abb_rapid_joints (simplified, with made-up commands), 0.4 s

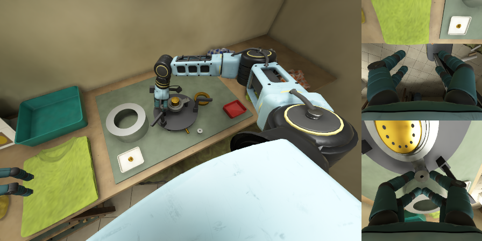R joints 71 47 -86 92 85 -70 -113, 506 -175 130, 3 23 -97, -92 40 7, 26, tips 18 -20 131, 19 22 131, -19 8 127, -19 -8 127. L joints 98 84 -84 132 -79 98 -47, 346 294 313, 0 -3 -100, -11 -99 3, 62, tips 19 39 131, 19 -39 131, -19 -39 131, -19 39 131. Torso joints 781. Base. Head -34 59. Camera 110 -37 665, 43 -29 -86, -56 -83 0
T_ROB_R: MoveAbsJ [70.9,47.3,-86.1,91.6,85.4,-69.5,-113.4], v10, fine, tool0;
T_ROB_R: g_MoveTo 25.8;
T_ROB_R: Set_thumb [18.2,-20.3,130.5];
T_ROB_R: Set_index [18.6,21.8,131.4];
T_ROB_R: Set_middle [-18.6,7.8,126.8];
T_ROB_R: Set_ring [-18.6,-7.7,127.0];
T_ROB_L: MoveAbsJ [97.8,84.2,-84.1,132.2,-79.3,98.4,-47.5], v10, fine, tool0;
T_ROB_L: g_MoveTo 61.7;
T_ROB_L: Set_thumb [18.6,39.0,131.2];
T_ROB_L: Set_index [18.6,-38.9,131.1];
T_ROB_L: Set_middle [-18.6,-38.6,131.2];
T_ROB_L: Set_ring [-18.6,38.6,131.3];
Set_torso [780.9];
Set_base [0.0,0.0,0.0];
Set_head [-33.9,59.0];

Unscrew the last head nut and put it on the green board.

T_ROB_R: MoveAbsJ [70.5,46.2,-86.6,97.2,68.2,-73.6,-40.7], v60, fine, tool0;
T_ROB_R: g_MoveTo 31.7;
T_ROB_R: Set_thumb [18.2,-23.2,130.4];
T_ROB_R: Set_index [18.6,24.2,131.4];
T_ROB_R: Set_middle [-18.6,18.1,128.7];
T_ROB_R: Set_ring [-18.6,-18.0,128.9];
T_ROB_L: MoveAbsJ [97.8,84.1,-84.2,132.1,-79.4,98.3,-47.5], v10, fine, tool0;
T_ROB_L: g_MoveTo 62.1;
T_ROB_L: Set_thumb [18.6,39.2,131.2];
T_ROB_L: Set_index [18.6,-38.4,131.2];
T_ROB_L: Set_middle [-18.6,-38.4,131.2];
T_ROB_L: Set_ring [-18.6,38.9,131.3];
